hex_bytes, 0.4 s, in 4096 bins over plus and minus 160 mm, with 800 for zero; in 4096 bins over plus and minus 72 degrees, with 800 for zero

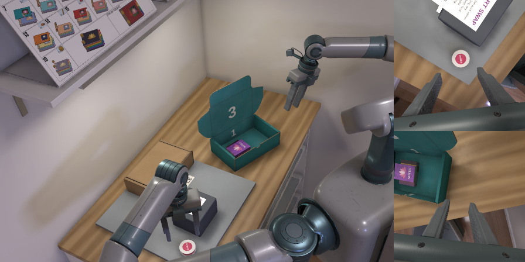R 280 1013 1277, -26 97 -1, 77 21 60, 41. L -138 1036 726, 0 100 0, 98 0 18, 75. Base. Camera 1161, -6 66 75, 100 9 0

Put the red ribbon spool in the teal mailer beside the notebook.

800800800800800800AEF899847C227FF7FC87C696800800800
